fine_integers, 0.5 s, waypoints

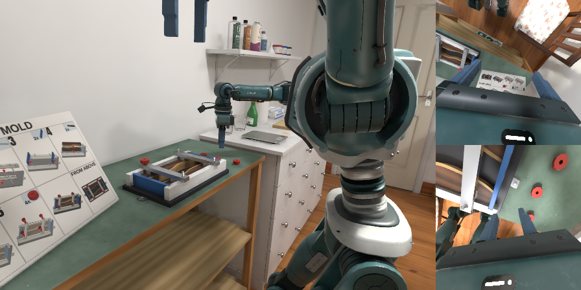R 422 -307 951, 0 0 -100, 35 -94 0, 43. L 332 252 1308, 0 0 -100, 0 100 0, 110. Base. Camera 125 728 1262, 28 -92 -28, -95 -30 4
42152,-30694,95124,30901,5653,16,4282,33175,25179,130842,5,-31413,17,11000,0,0,0

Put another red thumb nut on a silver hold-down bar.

38154,-36657,88698,27210,15818,-47,4282,33173,25172,130846,5,-31418,2,11000,17,-7,2
